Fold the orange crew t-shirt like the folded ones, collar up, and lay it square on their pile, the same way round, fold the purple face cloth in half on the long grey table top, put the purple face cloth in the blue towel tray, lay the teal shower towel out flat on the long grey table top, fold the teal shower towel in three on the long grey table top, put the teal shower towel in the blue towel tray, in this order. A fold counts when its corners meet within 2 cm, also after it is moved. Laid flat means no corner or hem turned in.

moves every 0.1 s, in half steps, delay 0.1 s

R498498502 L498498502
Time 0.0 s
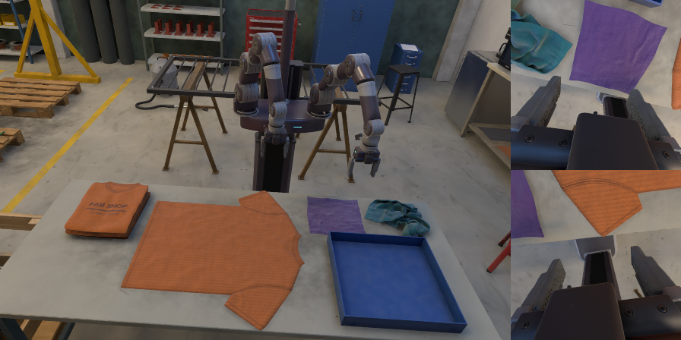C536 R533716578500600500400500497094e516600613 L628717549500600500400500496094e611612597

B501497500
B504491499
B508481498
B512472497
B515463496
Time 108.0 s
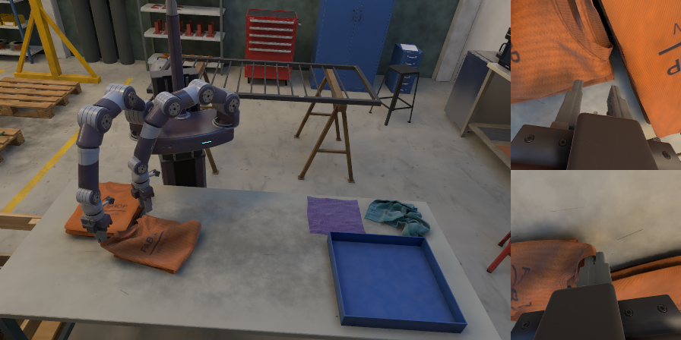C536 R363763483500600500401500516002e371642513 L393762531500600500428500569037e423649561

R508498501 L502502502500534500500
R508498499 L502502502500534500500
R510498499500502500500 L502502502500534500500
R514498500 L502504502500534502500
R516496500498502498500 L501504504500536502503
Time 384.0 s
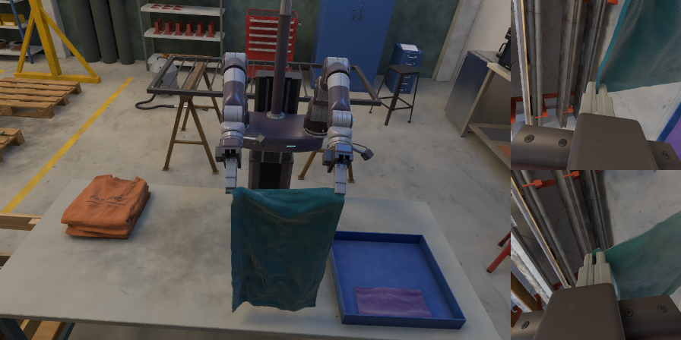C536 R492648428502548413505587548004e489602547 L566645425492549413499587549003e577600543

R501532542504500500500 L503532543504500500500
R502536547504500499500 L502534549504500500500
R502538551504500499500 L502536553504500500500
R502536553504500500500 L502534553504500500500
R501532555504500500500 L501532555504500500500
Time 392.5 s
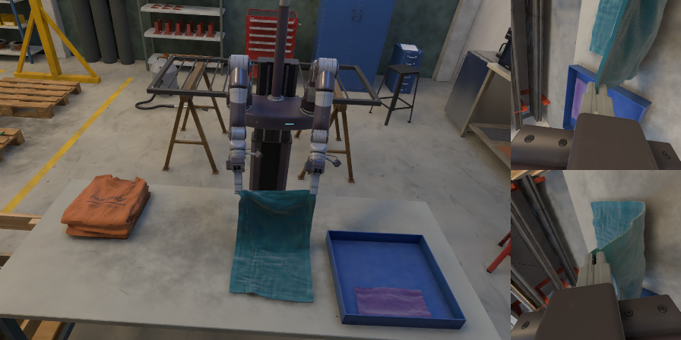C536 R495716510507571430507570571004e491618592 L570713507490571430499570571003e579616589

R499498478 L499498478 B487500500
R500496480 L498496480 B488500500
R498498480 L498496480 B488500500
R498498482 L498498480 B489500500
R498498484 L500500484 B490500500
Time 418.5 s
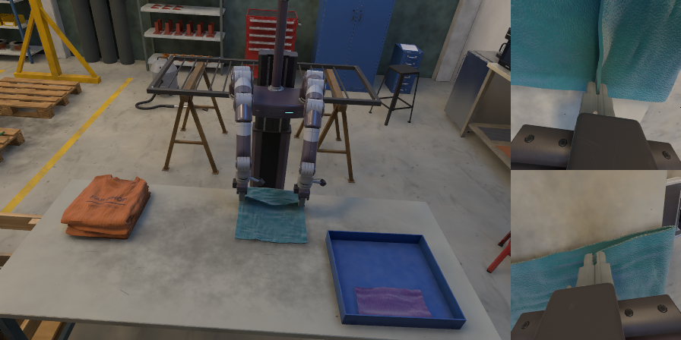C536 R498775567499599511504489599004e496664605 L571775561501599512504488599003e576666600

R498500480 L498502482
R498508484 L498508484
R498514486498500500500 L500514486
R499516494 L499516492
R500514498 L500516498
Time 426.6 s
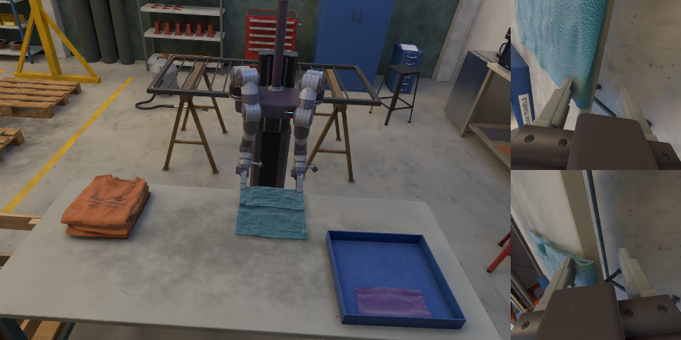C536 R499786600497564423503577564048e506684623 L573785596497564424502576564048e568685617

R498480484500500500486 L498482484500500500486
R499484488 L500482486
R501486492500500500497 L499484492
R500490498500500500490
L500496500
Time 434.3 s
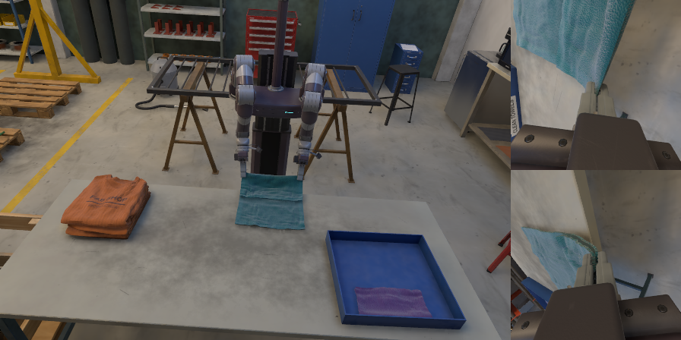C536 R499769610506583444505555583008e499656619 L573769606490583445501555583005e574658611

R501460524526500501500 L503462523525500495500
R501460522526500501500 L501460522525500495500
R502462518524500503500 L500462520525500497500
R502466516522500503500 L500466516523500497500
R501470512518500502500 L501472510521500496500
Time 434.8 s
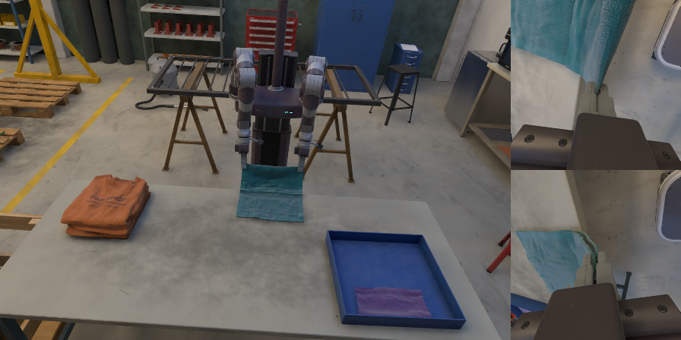C536 R499759616504593464505536593008e499638620 L573759612493593464502536593005e573639613

R501476508516500502500 L501476508516500498500
R500484504510500501500 L499484506510500497500
R500490504506500501500 L500490504506500499500
hold
hold
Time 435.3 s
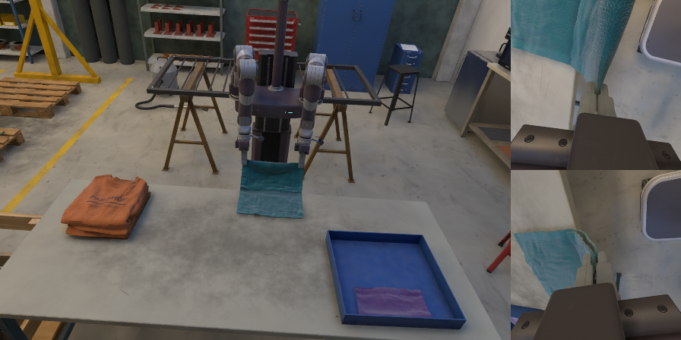C536 R499755617503596472504528596008e499631622 L573755613495596473503527596005e573632614

hold
hold
R500498502
L500500502
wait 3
R500496500 L500496500
R500492498502500500500 L500492498502502498500
R499486496504500500500 L499486496504502499500
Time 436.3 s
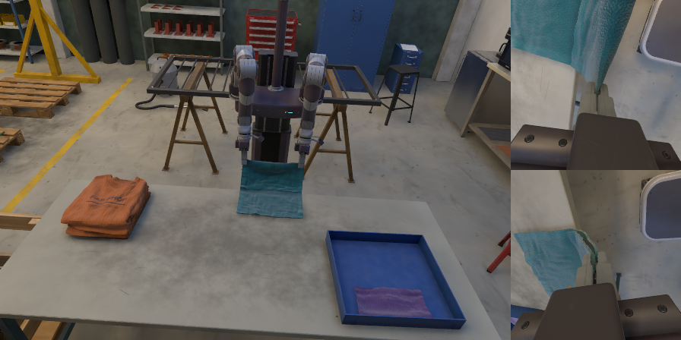C536 R499755616503596472504528596008e499631622 L573755612495596473503528596005e574632614

R497480494504500500500 L499482492504500499500
R497476488506500501500 L498476486506500499500
R498472484508500501500 L496472481508500499500
R496470479508500501500 L497472477508500499500
R496472479508500501500 L497474475508500499500
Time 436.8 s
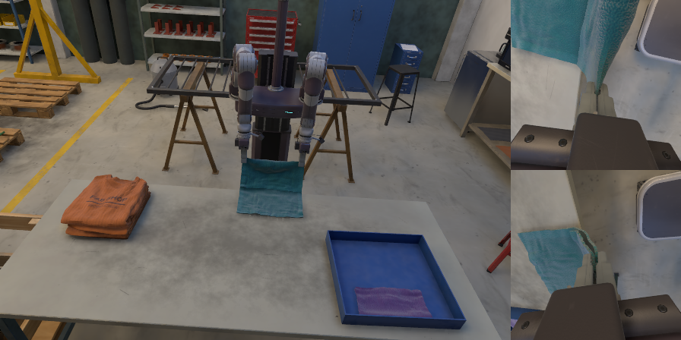C536 R499749613502598478504522597008e497622624 L573749608496597478504522597005e574623617

R495474477510500501500 L495476475510500497500
R495474475510500501500 L495476473510500497500
R495478475510500501500 L495478471510500497500
R497482473510500501500 L496482469510500497500
R498490469510500501500 L496490467510500497500
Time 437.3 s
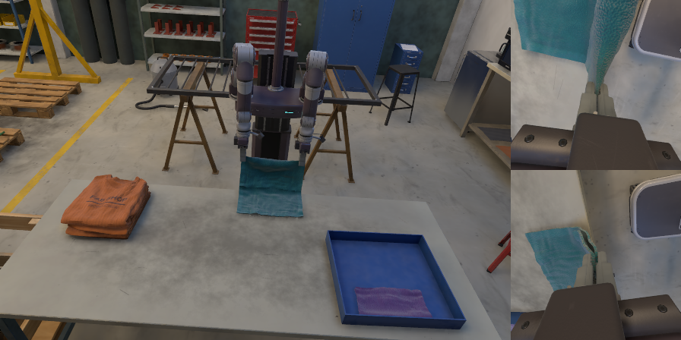C536 R497744606502599486504514599008e496617625 L572743601497599486504514599005e575618619

R496498467510500501500 L496498465510500499500
R496504467510500501500 L496506465508500499500
R496508467508500501500 L496508467508500499500
R496512469506500501500 L498510468506500499500
R497512471506500501500 L498512468506500499500
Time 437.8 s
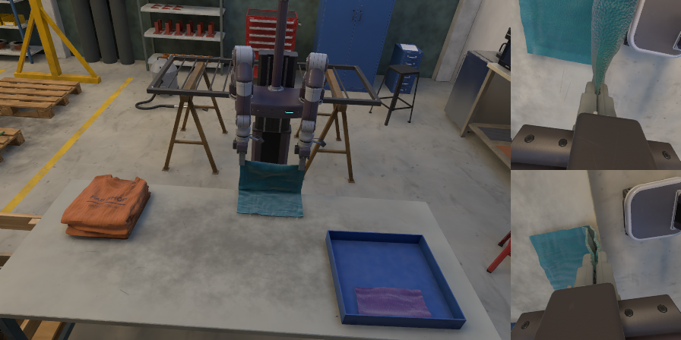C536 R496744597500600495504505600008e495619621 L570743591499600495504505600005e574620616

R497516473506500501500 L498516469506500499500
R497520471506500501500 L499522474506500499500
R499522474506500501500 L499524476506500499500
R499522478504500500500 L499524478506500499500
R500520484502500500500 L498522482
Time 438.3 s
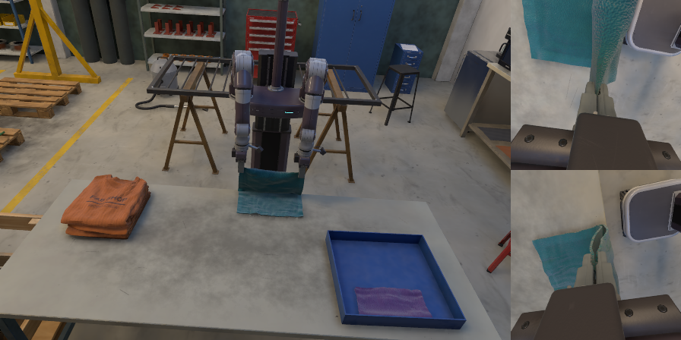C536 R496749589500600501504499600008e495627616 L570749583500600501504499600005e574628610

R499518488502500500500 L499516488
R501510492 L501510494502500500500
R500504496 L500506498
R500502500 L500502500
hold
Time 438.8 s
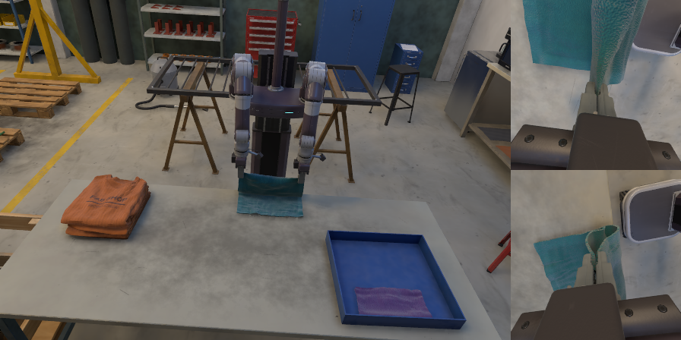C536 R496753585499600503504497600008e495632613 L570753579500600504504496600005e574633608

hold
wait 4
R500500500 L500500500
R500502496502500500500 L500504498502500498500
R499508492 L499508492
R499514488502500498500 L499514488
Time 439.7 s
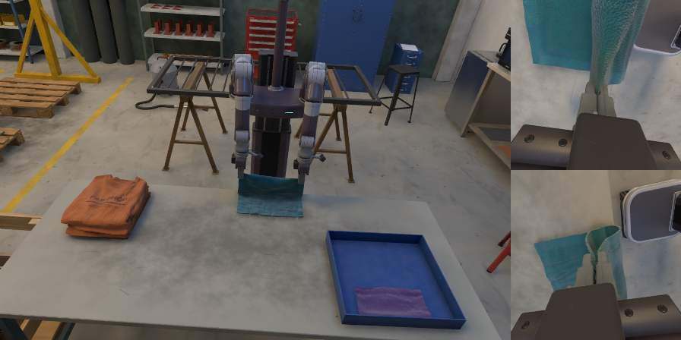C536 R496754584499600504504496600008e495634612 L570754578501600504504496600005e574635607

R500518482 L500518484502500500500
R499520476504500500500 L498522480504500500500
R499522474 L499522478
R499524476502500500500 L499524478502500498500
R499524474502500500500 L499524476502500498500
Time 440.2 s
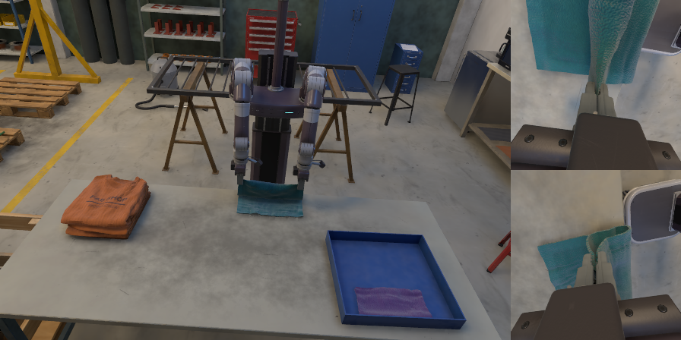C536 R495760579500600507504493600008e494641609 L569759573501600507504493600005e574642604

R499524474 L499524476502500500500
R499524474502500500500 L499524478502498500500
R499524476 L499524478
R499524474 L499524476502500500500
R499524474500500500500 L499524476
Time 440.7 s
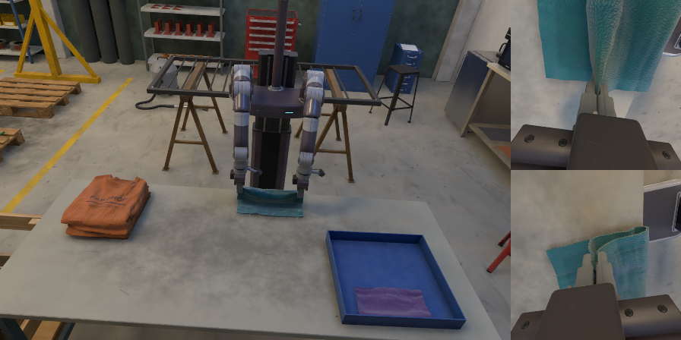C536 R495768571499600509504491600008e494654605 L569767566501600509503491600005e574655601

R499524474502500500500 L499524476502500500500
R499524474 L499522476
R499524474 L499524478
R499522476 L499522478
R498518480 L500520480
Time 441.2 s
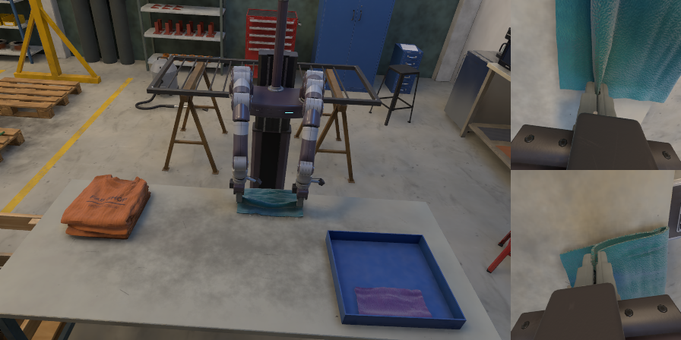C536 R495774564499599511504489599008e494664604 L568773559501599511504489599005e574665600

R500516484 L502516486
R499510490 L501510492
R500504496 L500504496
R500500500
L500498502
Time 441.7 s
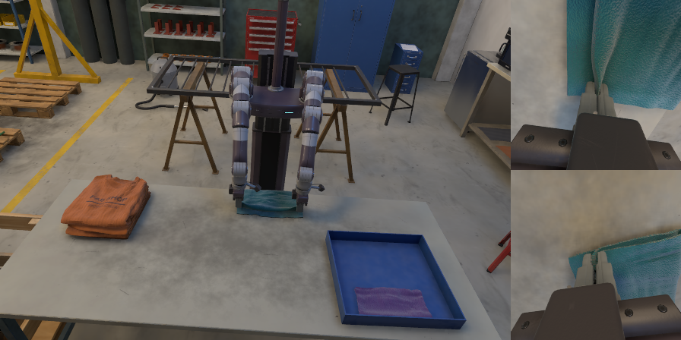C536 R494778559499599511504489599008e494673604 L569778555501599510504490599005e575674601

L500498502
hold
hold
R500498504
R499498506500500500508 L500496502500500500510
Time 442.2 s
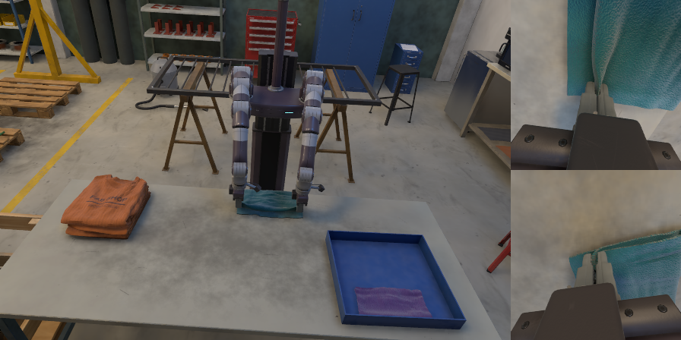C536 R494778559499599510504490599008e494673604 L568778555501599510504490599005e575675601

R500496500498500500500 L500496498498500500500
R501496494496500500512 L501498494496500500516
R499498490496500500500 L499498490496500500500
R500498486494500499508 L500496486496500501508
R500496482492500499500 L500496482494500501500
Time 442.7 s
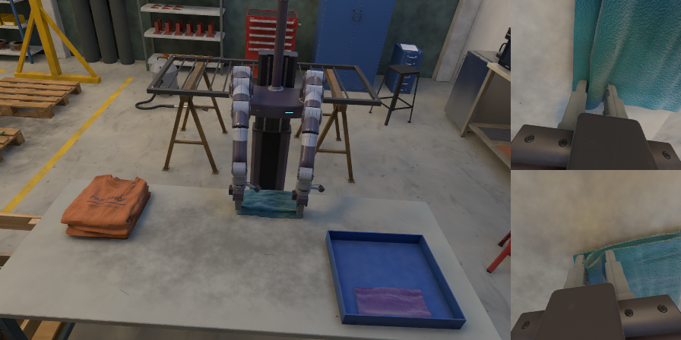C536 R494778557500600507504493600035e493673604 L568777552501600508504492600035e575676601

R501496478492500499504 L499498478490500501504
R499498476490500501500 L499498476488500501500
R499496476486500500500 L499496476488500503500
R498498480486500500500 L500496480488500503500
R500496484488500501503 L500496484488500501503
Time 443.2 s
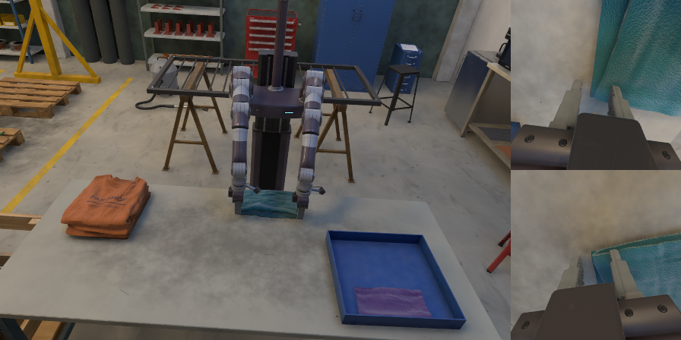C536 R494778550500600497504503600039e493674604 L568777545500600498504502600039e575677601

R499486490488500499500 L499486490488500501500
R500474496486500498500 L498474498488500503500
R499460506484502500500 L499458506483500504500
R501454512484500500500 L503452512484500502500
R501466510490500501500 L503466510490500501500
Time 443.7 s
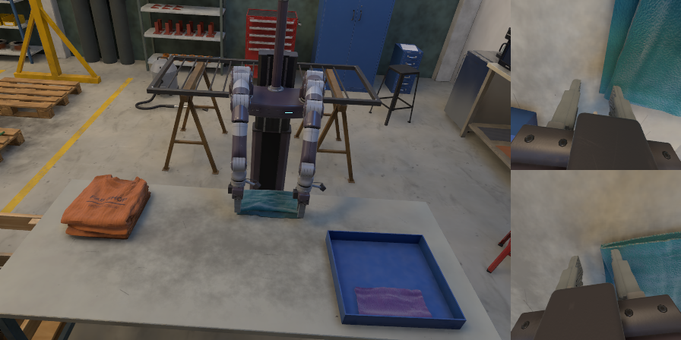C536 R494772549500599485504515599042e493665604 L568771544498599486503514599042e575666600

L499488506496500500503
L500500502500500500500
L500500500
hold
hold
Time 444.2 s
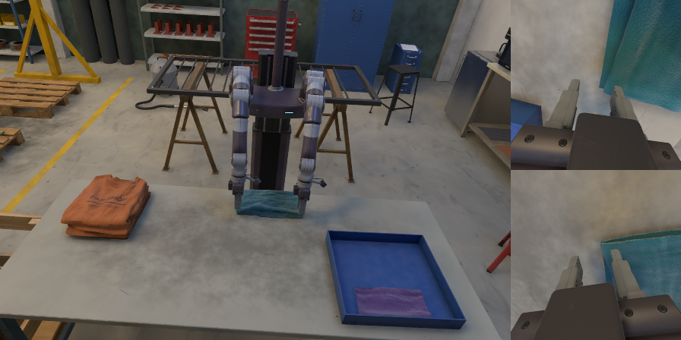C536 R494770549500599483504517598042e493659605 L568769544498598483503517598045e575660601

hold
hold
L504510517508500499503
L508522531516500498505
L508526533521500496500
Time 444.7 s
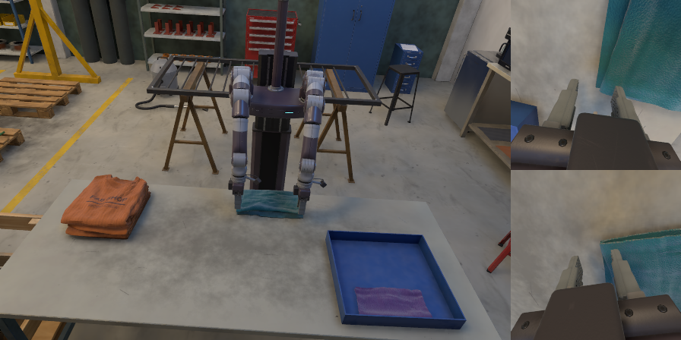C536 R494770549500598483504517598042e493659605 L569771547498599487504513599050e575661601

L505524529521500496500
L501524522518500498500
L501524512514500500500
L499522508508500499500
L499516506
